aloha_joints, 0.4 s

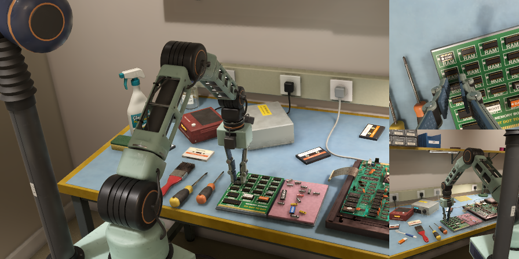R joints -12 50 3 85 -3 46 1, 581 133 862, 0 -1 -100, 26 -96 1, 19. Torso joints 378. Base. Camera -585 -769 1815, 65 60 -46, 63 -77 -10
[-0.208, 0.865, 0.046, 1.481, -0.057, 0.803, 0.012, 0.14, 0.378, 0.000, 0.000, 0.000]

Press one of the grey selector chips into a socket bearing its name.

[-0.208, 0.857, 0.046, 1.494, -0.057, 0.793, 0.013, 0.00, 0.376, 0.000, 0.000, 0.000]
